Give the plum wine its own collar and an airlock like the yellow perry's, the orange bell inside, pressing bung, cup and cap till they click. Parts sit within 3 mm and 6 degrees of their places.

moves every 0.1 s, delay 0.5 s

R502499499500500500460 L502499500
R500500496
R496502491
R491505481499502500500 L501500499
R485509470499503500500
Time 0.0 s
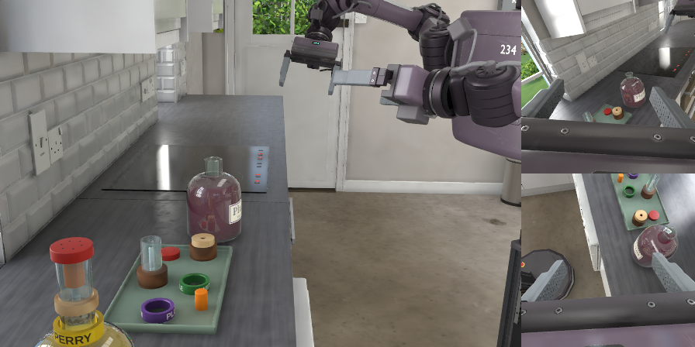C517 R526546590477575438403486520110e615510654 L539529471434507575572534561110e637576425

R480512462499503500500
R478515457498504500500
R478517455498505500500
R478517455497506501500
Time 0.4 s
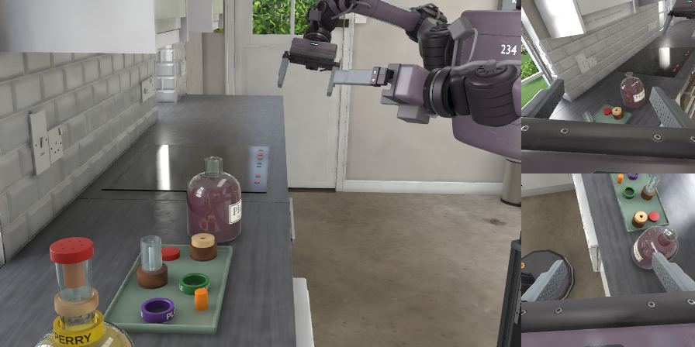C517 R524547588477575438403487520103e613510654 L539529471434507575572534561110e637576425

R477517456497506501500
R478518457497507500500
R477520457497507500500
R477521457497507500500
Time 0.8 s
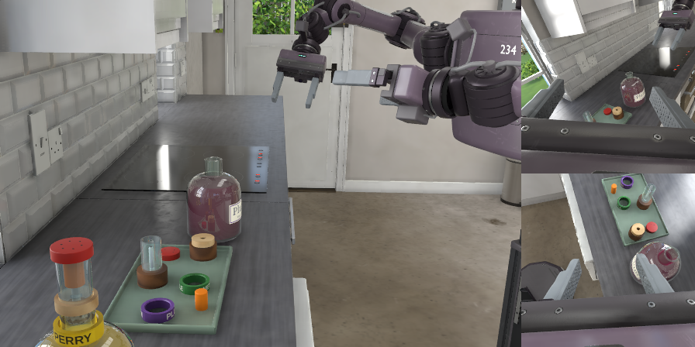C517 R515553570474574438404488525070e599513654 L539529471434507575572534561110e637576425

R477521457497507501500
R477522458497507501500
R477523459497508500500e462519470
R477523459497508500500
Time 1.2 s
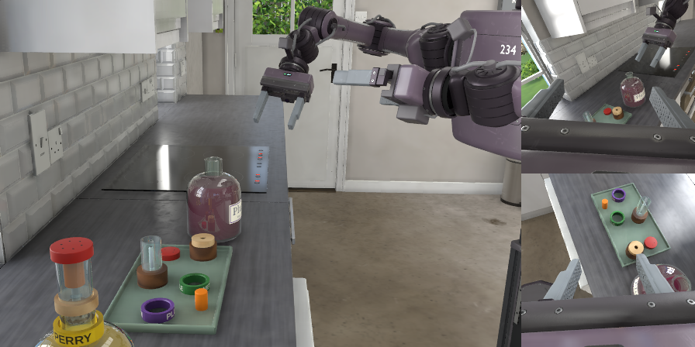C517 R505561551469571437407490535070e579518651 L539529471434507575572534561110e637576425

R477523460497507501500
R477525461497507500500
R477526462497507500500
R477527462497507501500
